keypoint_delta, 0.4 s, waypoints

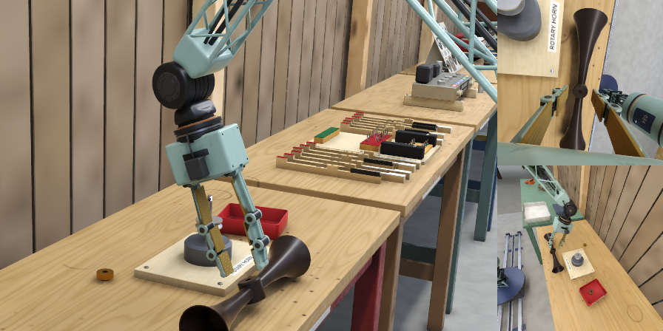R 15 556 1424, 35 92 -15, 84 -38 -37, 62. Camera 1514, 1 26 97, 100 -5 0

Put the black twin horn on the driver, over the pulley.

R518544490500500500499501498
